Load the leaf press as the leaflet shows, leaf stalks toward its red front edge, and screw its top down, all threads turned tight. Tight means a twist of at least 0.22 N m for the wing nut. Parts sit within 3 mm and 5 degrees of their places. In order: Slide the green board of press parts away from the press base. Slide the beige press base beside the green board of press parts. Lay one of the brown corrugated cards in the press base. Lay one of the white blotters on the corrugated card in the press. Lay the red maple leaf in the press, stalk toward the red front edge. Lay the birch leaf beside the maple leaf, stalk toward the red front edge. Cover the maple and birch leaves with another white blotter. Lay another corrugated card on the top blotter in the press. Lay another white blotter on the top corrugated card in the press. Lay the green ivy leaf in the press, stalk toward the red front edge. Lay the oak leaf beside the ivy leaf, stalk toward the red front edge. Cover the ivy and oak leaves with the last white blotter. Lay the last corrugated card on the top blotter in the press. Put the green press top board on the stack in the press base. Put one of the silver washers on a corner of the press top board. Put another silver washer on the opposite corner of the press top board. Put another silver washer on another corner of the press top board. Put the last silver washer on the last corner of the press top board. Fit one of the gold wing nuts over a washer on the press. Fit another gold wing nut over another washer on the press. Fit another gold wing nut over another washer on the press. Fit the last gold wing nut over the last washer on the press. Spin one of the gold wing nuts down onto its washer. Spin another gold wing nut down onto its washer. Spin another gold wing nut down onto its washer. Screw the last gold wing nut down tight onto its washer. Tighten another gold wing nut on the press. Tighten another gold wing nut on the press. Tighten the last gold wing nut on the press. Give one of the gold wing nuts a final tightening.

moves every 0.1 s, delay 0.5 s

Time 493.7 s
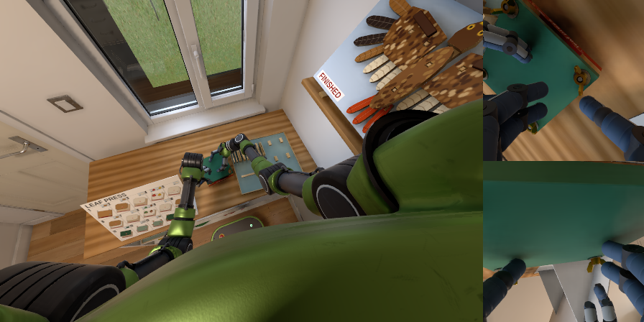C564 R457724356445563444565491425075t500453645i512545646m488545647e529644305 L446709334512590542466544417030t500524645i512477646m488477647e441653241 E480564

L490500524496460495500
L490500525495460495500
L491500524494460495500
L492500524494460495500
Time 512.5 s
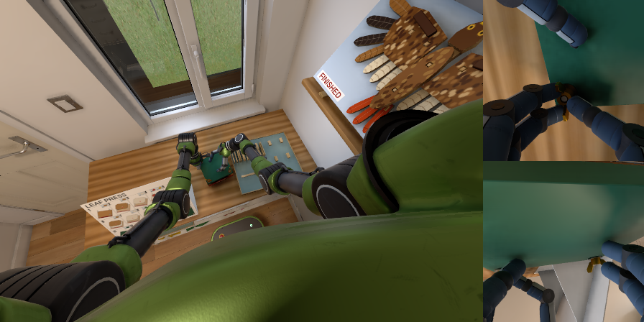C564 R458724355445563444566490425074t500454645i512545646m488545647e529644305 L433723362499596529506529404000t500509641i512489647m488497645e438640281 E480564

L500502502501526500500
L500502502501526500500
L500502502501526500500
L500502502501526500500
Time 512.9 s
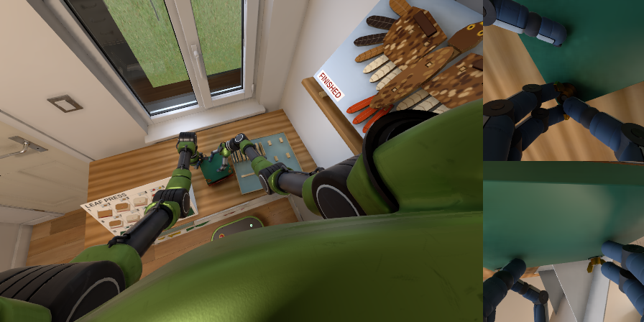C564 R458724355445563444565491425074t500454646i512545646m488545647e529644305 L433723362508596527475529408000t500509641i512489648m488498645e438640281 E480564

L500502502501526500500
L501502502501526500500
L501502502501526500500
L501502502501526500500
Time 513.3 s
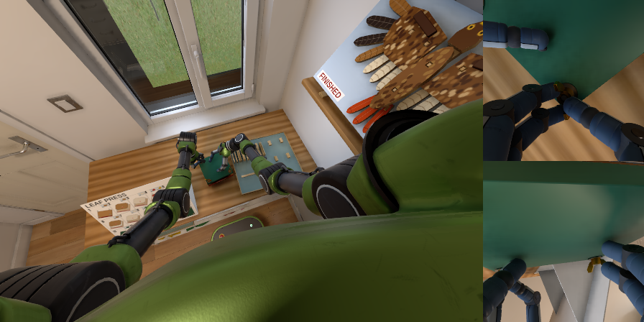C564 R458724355445563444565491425074t500454646i512545647m488545647e529644305 L433723362515596524452529417000t500509641i512489648m488498645e438639282 E480564

L501502502500526499500
Rt500498500 L501502502500526499500
L501502502501526499500
L501502502501526499500
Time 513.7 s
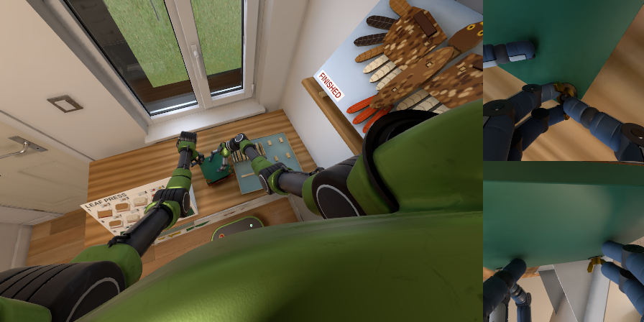C564 R458724355445563444565491425074t500454646i512545647m488545647e529644305 L433723363521596519430528435000t500509641i512488648m488498645e438639282 E480564

Ri500485500 L501502501501526499500
L501502501501523499500
L501502501501518500500i500528485m500516490
L501502501501513500500
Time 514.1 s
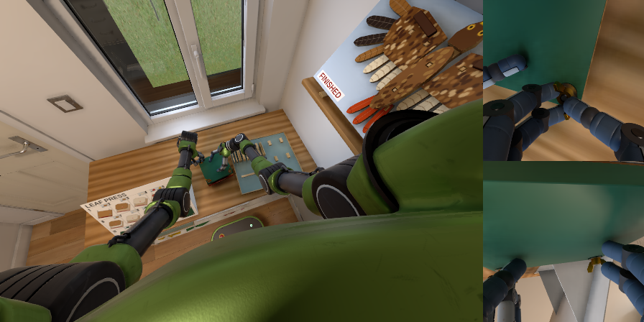C564 R458724355445563444565491425074t500454646i512545647m488545647e529644305 L433723363526596511414528457000t500509641i512488648m488498645e438639282 E480564

L501502501501510499500
L501502501501509499500
L501502501501509499500
L501502501500510499500
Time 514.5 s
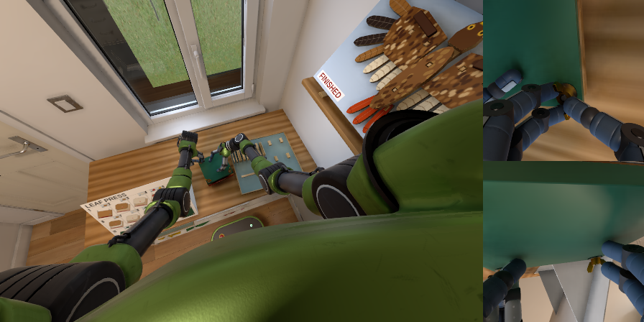C564 R457724355445562444566490425074t500454645i512545647m488545647e529644305 L433723363528596504405528484000t500509641i512488648m488498645e438639282 E480564

L501502500500510499500
L501502500500509499500
L501502500501509499500
L501502500501509499500
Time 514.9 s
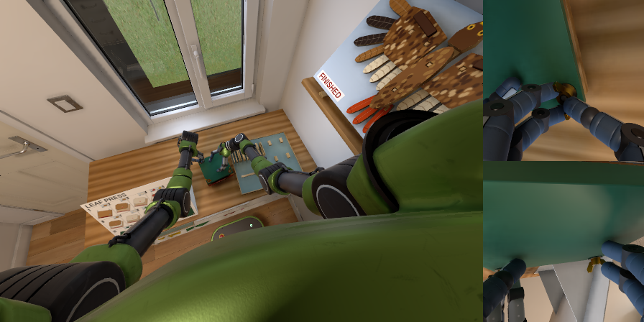C564 R458724355445563444566490425074t500454645i512545647m488545647e529644305 L433723363528596501404528493000t500509641i512488648m488498645e438639282 E480564

L501502500501510499500
L501502501500513499500
L501502501500518499500
L501502501500519499500
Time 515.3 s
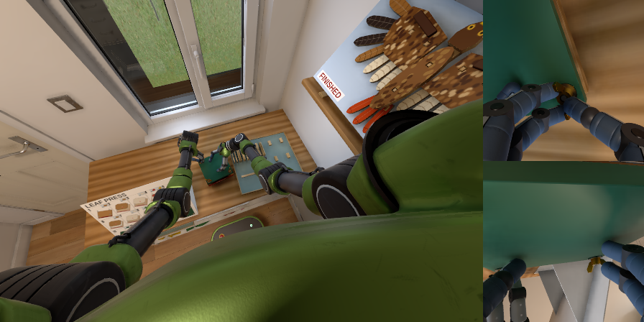C564 R458724355445562444566490425074t500454645i512545647m488545647e529644305 L433723363528596498404528504000t500509641i512488648m488498645e438639282 E480564

L501502501500517499500i500529484m500515491
L501502500500513498500
L501502499500511498500
L501502499500510498500
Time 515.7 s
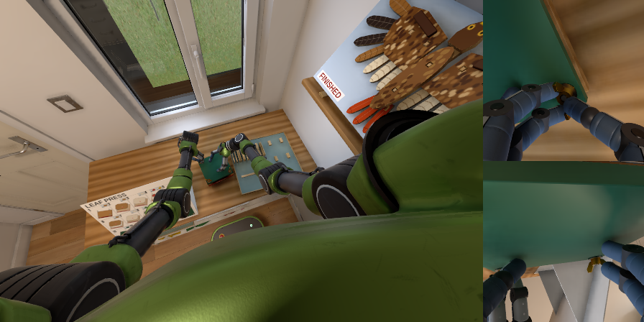C564 R458724355446563444566490425074t500454645i512545647m488545647e529644305 L433723363527596494405528516000t500509641i512488648m488498645e438639282 E480564

L501502499500509499500i500530483m500513493
L501502499500509499500
L501502499500509499500
L501502499500510499500
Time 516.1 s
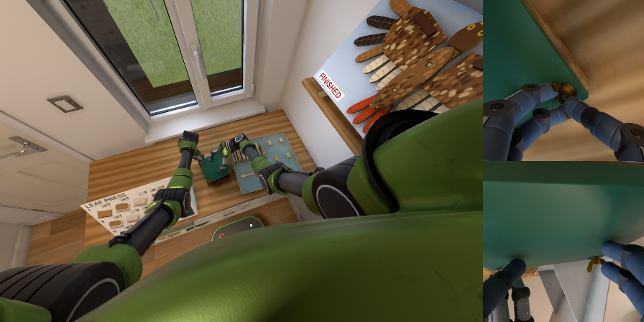C564 R457724355446562444566490425074t500454645i512545647m488545647e529644305 L434723363526596490409528530000t500509641i512487648m488499644e438639282 E480564

Ri500485499 L500500500500499500500
hold
Lt500481491i500532482m500511494
hold
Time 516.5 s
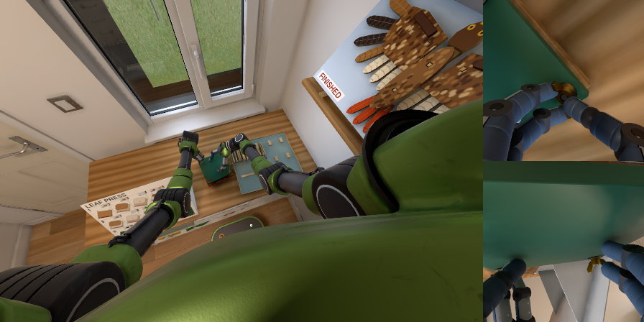C564 R457724355446562444566490425074t500454645i512545647m488545647e529644305 L434723363525596487412528539000t500509641i512486649m488500644e439639281 E480564

hold
L500501500500507499500
L500501500500511499500
L500501501500515499500
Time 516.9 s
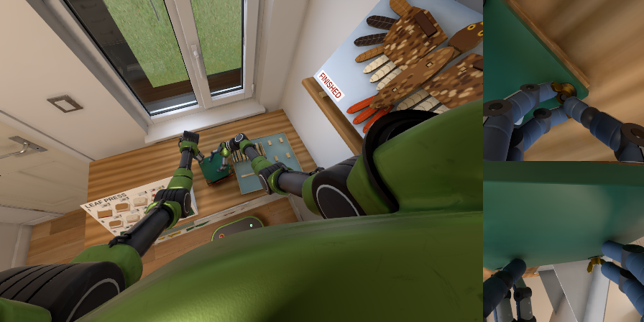C564 R457724355445562444566490425074t500454645i512545647m488545647e529644305 L434723363524596488411527538000t500509641i512487648m488500644e439639281 E480564

L501501501500516499500i500531482
L500500500500498500500
Ri500486500
hold
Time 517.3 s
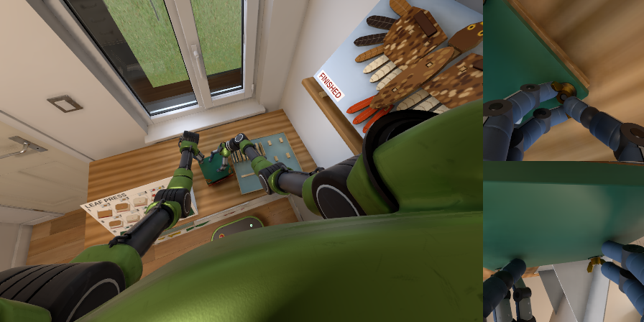C564 R457724355445562444566490425074t500454645i512545646m488545647e529644305 L434723363524596487413527541000t500509641i512486649m488500644e439639281 E480564

Li500534481m500510494
hold
R501509497t500496501i500488500m500502500 L499501500500501499500t500487494i500523489m500507496
R501504497 L499501500500498499500t500497499i500506498m500502499
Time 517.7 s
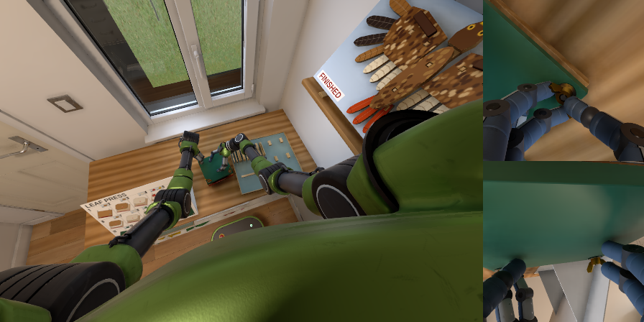C564 R458724355445562444566490425074t500454645i512545646m488545647e529644305 L434723363523596487413526542000t500509641i512485648m488500644e439640281 E480564

R501496497t500495500i500489500 L499501500500495499500t500501500i500499500m500499500
R501483497 L499500500500493499500t500503500i500498500m500498500
R500473498i500493500 L499499500500492499500t500504501i500497500m500497500
R500475498t500501500i500505500 L500496499500493500500t500507501i500495499m500494500
Rt500502500i500510500 L500490498500494500500t500515503i500492499m500480501
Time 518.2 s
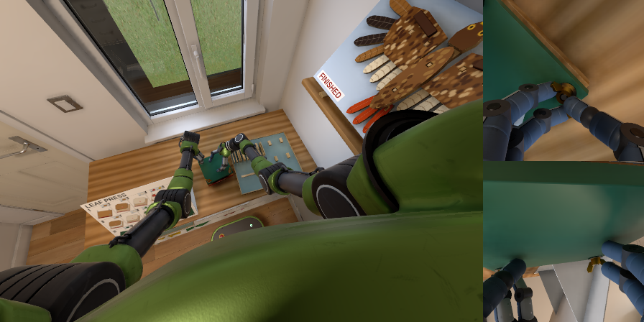C564 R458724355445563444565490425075t500453646i512544647m488546647e529644305 L434723363523596488413526541000t500509641i512485648m488499644e439640281 E480564

R501495497i500511500 L501479497t500513503i500494498m500480501
L500473498500498500500t500507503i500497499m500486501
Rt500501500 L500478499i500500499
L500488499
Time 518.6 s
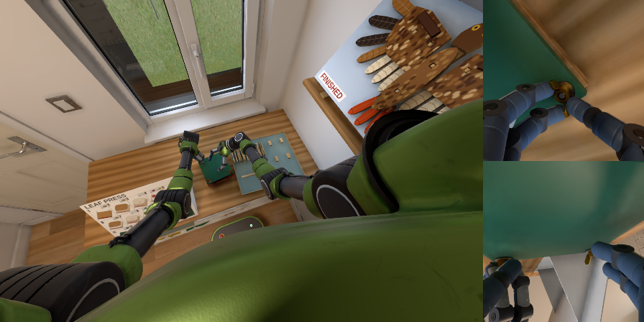C564 R458717353446564445566490425075t500450646i512538647m488546647e532647297 L434723362525596489409527532010t500514642i512480648m488494645e439640279 E480564

hold
hold
hold
hold
